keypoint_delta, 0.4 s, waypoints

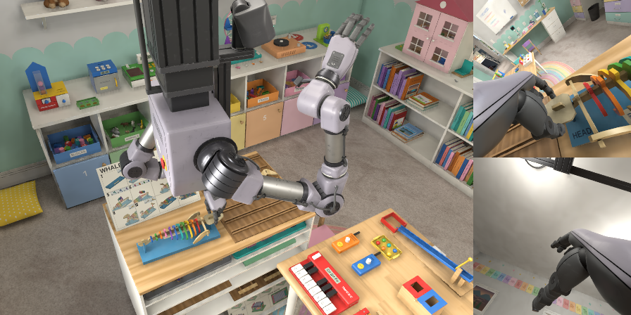R 326 423 1036, 64 -4 77, -1 -100 -4, 96, tips 15 -12 123, 26 105 124, 5 106 125, -16 106 122, -40 102 103. L -77 1299 1155, 0 100 0, -55 0 83, 34, tips 15 -13 124, 23 -78 126, 5 -45 63, -12 -42 56, -28 -39 51. Base. Camera 1388, 1 64 77, 100 -2 0

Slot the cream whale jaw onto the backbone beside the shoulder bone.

R500501500t500500500i500500500r500500500 L499501501499499502504499494t500502500i500497500m500500500r500500501l500500500 B500500500
